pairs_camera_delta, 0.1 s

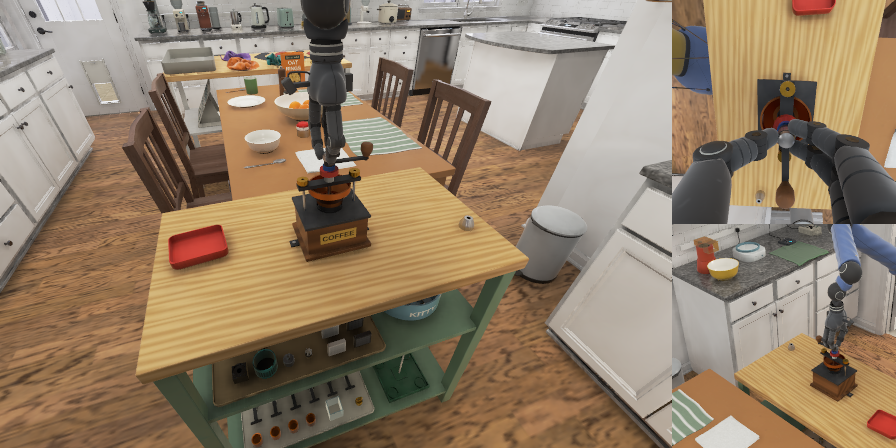R -16 -154 662, 0 79 61, -31 -58 76, 12, tips 0 -18 175, 15 14 176, -15 18 177. Base. Head -3 38. Camera 526, 0 -79 -62

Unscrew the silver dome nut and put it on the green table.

position x=+1 y=-1 z=+0 rotation rx=+0.4 ry=-9.5 rz=-7.4 grip=-12 thumb thumb_x=+0 thumb_y=+23 thumb_z=-10 index index_x=+0 index_y=-15 index_z=-6 middle middle_x=+0 middle_y=-20 middle_z=-8 | head pan=+0.1 tilt=+0.0
